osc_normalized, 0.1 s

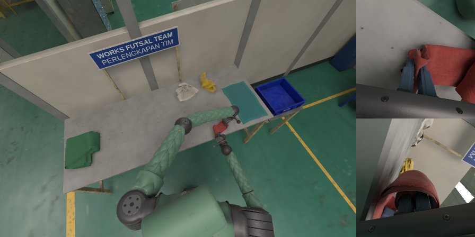R 736 -164 843, 90 43 -3, -26 58 77, 4. L 806 -255 821, -13 15 -98, -63 75 19, 8. Base. Camera 151 -10 2160, 45 14 -88, 12 -99 -9

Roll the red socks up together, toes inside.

[0.000, 0.000, 0.000, 0.107, 0.047, -0.008, 1.00, -0.009, 0.007, -0.001, 0.001, 0.000, -0.018, 0.85, 0.000, 0.000, 0.000]
